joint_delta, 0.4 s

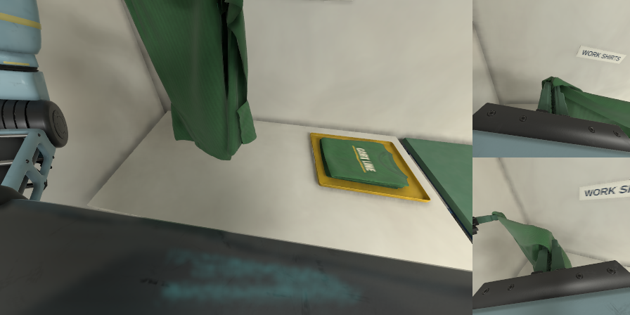R joints 146 13 -103 93 -113 48 -104, 513 85 661, 85 45 -27, 47 -88 1, 4. L joints 90 38 -13 81 53 -82 -1, 611 398 668, 93 -23 -27, -24 -97 0, 4. Torso joints 516. Base. Head 9 49. Camera 91 12 638, 65 10 -75, 15 -99 0

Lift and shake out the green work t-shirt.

R473501509558474476523496 L448515513497521516470497
